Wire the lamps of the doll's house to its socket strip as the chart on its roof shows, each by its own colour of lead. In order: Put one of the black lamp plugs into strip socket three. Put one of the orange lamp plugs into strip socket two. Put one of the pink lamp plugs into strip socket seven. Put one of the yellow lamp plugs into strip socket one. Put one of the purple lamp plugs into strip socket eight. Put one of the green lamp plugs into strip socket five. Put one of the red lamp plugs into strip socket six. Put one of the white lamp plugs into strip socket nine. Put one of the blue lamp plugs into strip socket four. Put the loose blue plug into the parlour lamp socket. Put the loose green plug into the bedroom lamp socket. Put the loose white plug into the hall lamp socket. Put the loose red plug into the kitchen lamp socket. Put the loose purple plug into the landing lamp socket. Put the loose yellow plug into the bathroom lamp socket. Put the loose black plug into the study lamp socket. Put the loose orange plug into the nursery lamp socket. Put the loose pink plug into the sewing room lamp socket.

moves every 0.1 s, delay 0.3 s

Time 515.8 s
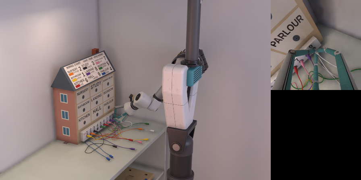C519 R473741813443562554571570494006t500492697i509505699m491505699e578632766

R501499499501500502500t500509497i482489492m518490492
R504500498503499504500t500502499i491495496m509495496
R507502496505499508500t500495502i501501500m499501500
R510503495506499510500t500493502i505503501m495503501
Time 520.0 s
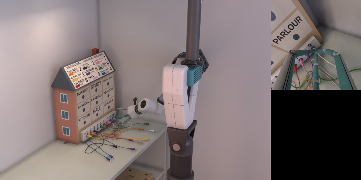C519 R475742813435552556562578499004t500492698i506506699m493506699e580636765

R492495503
R490495504
R489495503
hold
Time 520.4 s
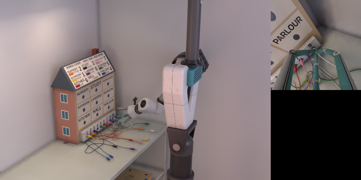C519 R475742813436552556562578499004t500493698i505506699m493506699e581636765

R496497499t500512495i480486490m519487491
R500499498t500513495i479485490m520486491
hold
R500499498
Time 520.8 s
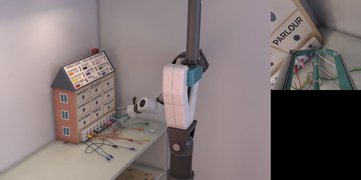C519 R474741813436552556562578499004t500493698i506506699m493506699e580636765

hold
hold
Rt500512496i481488491m518489492
Rt500504498i492494495m508495495
Rt500495500i504501499m497501499
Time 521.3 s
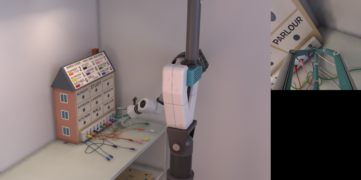C519 R474742813435551556562579499003t500492698i506505699m493505699e580636765

Rt500493501i508503500m493503500
Rt500493502i508503501m493503501
hold
R504497495t500499500i501501500
R510495490m500500501
